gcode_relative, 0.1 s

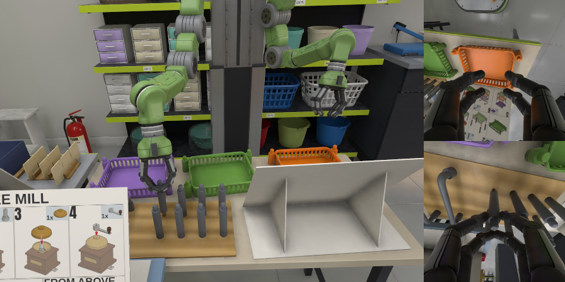R 649 -317 122, 34 5 -94, -16 99 -1, 15, tips 18 -15 146, 18 15 146, -18 5 142, -18 -5 142. L 357 270 194, 29 -18 -94, 0 98 -19, 34, tips 18 25 147, 18 -25 147, -18 -25 147, -18 25 147. Base. Camera 1258 -190 613, -87 3 -50, 5 100 -3

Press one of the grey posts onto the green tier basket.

T1 G91 G1 X-10.8 Y13.7 Z9.4 A0.0 B-0.1 C1.1 S0.0
T2 G91 G1 X0.0 Y0.0 Z0.0 A0.0 B0.0 C0.0 S34.6
